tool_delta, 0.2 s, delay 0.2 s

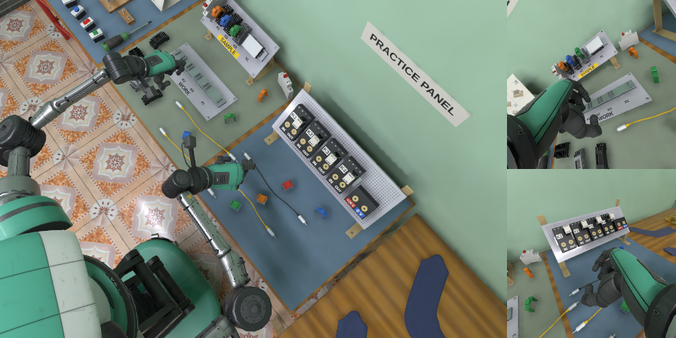R -49 969 337, 16 78 60, 98 -6 -19, 17, tips 17 25 107, 17 70 108, 6 43 74, -10 40 66, -22 39 60. L -251 995 612, 10 99 8, -71 13 -70, 17, tips 17 -25 107, 17 -70 108, 6 -43 74, -10 -40 66, -21 -39 60. Base. Camera 1125, 0 95 30, 100 0 0

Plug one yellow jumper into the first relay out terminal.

R489497508501497501497t500503500i500496500m500500500r500500501l501500500 L500510528496499500497t500497500i500504500m500500500r500500501l501500500 B500500500
